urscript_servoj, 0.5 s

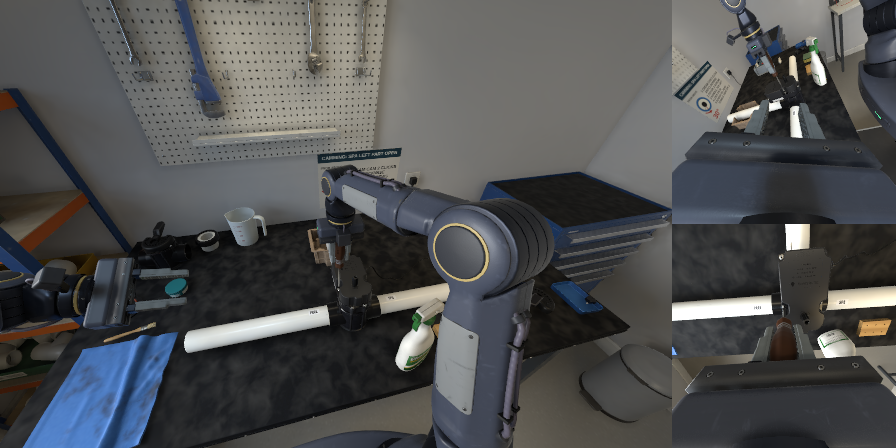R joints -31 30 -20 78 -10 78 -164, 500 -132 288, 1 1 -100, 0 -100 -1, 27. L joints 56 10 35 100 46 87 36, 404 210 374, 14 -94 -30, -88 3 -48, 42. Torso joints 578. Base. Camera 57 -19 746, 78 -18 -60, -23 -97 0
servoj([-0.5479, 0.5181, -0.3404, 1.3689, -0.1728, 1.3553, -2.8543]) # right
rq_move(192) # right
servoj([0.9770, 0.1679, 0.6134, 1.7464, 0.8038, 1.5111, 0.6298]) # left
rq_move(157) # left
set_torso([0.578])
set_base([0.000, 0.000, 0.0000])

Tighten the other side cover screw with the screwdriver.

servoj([-0.7144, 0.5729, -0.6156, 1.3874, -0.0289, 1.3244, -1.8180]) # right
rq_move(255) # right
servoj([0.9744, 0.1716, 0.6141, 1.7428, 0.8022, 1.5090, 0.6337]) # left
set_base([0.000, 0.000, 0.0001])
